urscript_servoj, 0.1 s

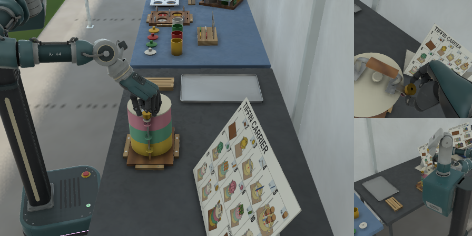R joints 96 110 -103 111 65 -51 34, 384 -534 200, 0 0 -100, 91 -40 0, 18, tips 13 24 125, 17 68 125, 6 45 69, -10 42 61, -21 41 56. Torso joints 771. Base. Camera 250 -1507 867, 18 80 -58, 97 -23 -1
servoj([1.6678, 1.9161, -1.8034, 1.9418, 1.1424, -0.8884, 0.5916])
rq_move(208)
set_thumb([0.013, 0.024, 0.125])
set_index([0.017, 0.068, 0.125])
set_middle([0.006, 0.045, 0.069])
set_ring([-0.010, 0.042, 0.061])
set_little([-0.021, 0.041, 0.056])
set_torso([0.771])
set_base([0.000, 0.000, 0.0000])

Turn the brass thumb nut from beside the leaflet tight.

servoj([1.6677, 1.9158, -1.8036, 1.9406, 1.1429, -0.8884, 0.5908])
rq_move(229)
set_thumb([-0.002, 0.030, 0.125])
set_index([0.031, 0.062, 0.125])
set_little([-0.022, 0.041, 0.055])
set_base([0.000, 0.000, -0.0003])
